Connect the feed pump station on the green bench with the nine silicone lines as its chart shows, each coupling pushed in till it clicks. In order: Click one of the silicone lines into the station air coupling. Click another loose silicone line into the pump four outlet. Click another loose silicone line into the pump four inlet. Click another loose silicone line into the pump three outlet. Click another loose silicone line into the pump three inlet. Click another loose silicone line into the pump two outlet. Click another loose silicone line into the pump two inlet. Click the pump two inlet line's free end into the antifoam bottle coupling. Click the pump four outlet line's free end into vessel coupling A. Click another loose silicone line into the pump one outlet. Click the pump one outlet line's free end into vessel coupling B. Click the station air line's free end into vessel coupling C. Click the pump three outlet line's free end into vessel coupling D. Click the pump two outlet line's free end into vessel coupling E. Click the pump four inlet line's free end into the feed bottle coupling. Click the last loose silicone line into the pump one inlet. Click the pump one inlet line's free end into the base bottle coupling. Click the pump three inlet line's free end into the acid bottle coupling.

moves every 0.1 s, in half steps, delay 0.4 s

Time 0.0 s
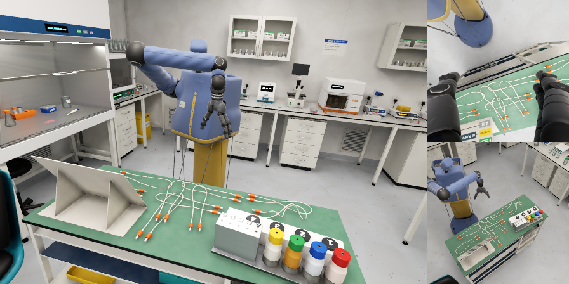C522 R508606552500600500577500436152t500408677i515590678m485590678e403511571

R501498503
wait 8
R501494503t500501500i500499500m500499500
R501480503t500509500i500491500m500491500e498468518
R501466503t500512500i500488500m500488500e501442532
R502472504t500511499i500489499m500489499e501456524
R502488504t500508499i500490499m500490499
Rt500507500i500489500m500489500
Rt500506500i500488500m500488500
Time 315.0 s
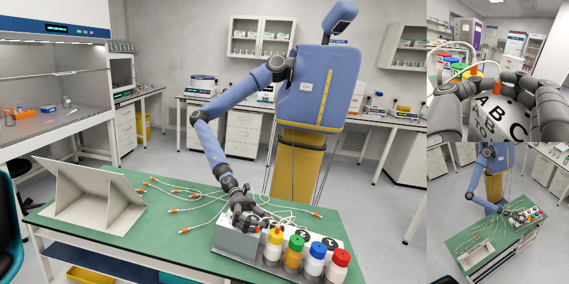C522 R546640404530503405406485470006t500484658i515512660m485514660e487599583

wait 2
R503496502t500513492i500489494m500488493
R503498502t500505496i500498497m500496496
Rt500495500i500507500m500505499
Rt500492502i500510501m500508500
R499496509t500491502i500510501m500508500
R497492519t500494501i500506501m500506501
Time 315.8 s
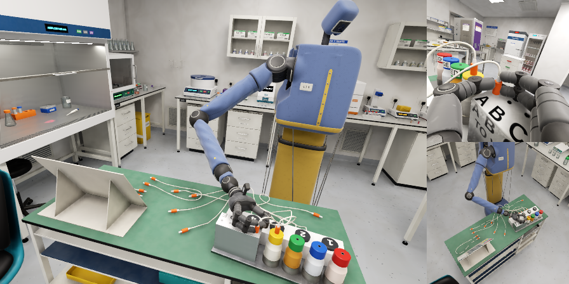C522 R546640404530503405406485470007t500484658i515512660m485514660e487599583

R494488532t500498499i500502500m500502500
R491486540
R487484546t500501500
R486480551e477476540
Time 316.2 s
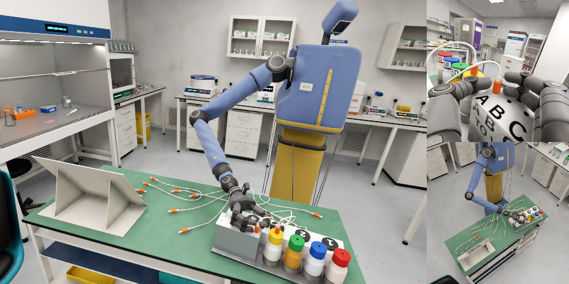C522 R545640405530503405406485470021t500477659i515521660m485521660e486599584

R488482547
R489486538
R496492524
hold
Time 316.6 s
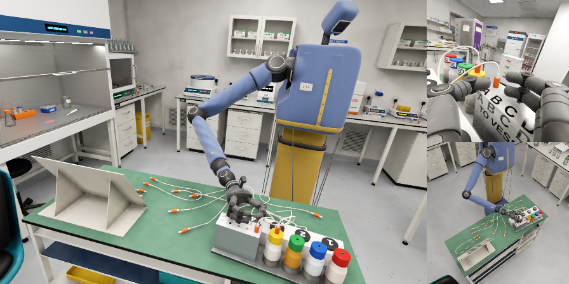C522 R542638414530503405406485470025t500476659i515523660m485523660e483596592

hold
R503498499
hold
hold
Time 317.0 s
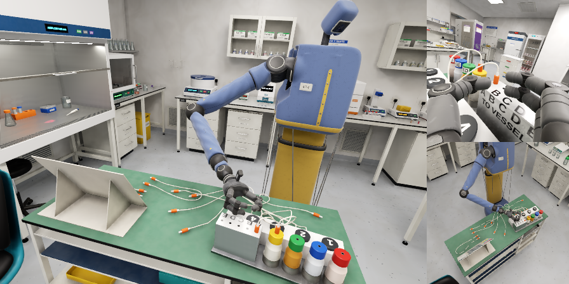C522 R540635421530503405406485470024t500476659i515523660m485523660e479592598

hold
R501496503
hold
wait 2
R493486510499498502500
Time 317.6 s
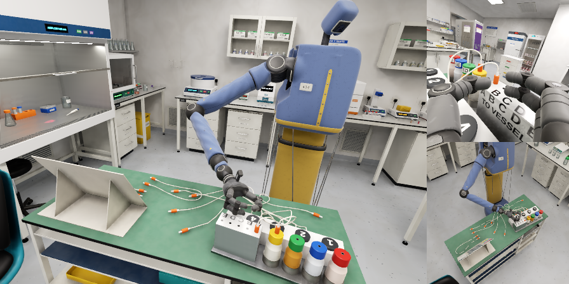C522 R540636421530503405406485470024t500476659i515523660m485523660e479592599

R481470521501496506500
R471438534508492517500
R465408539512488529500e443388540
R471388534515486536500e445374533
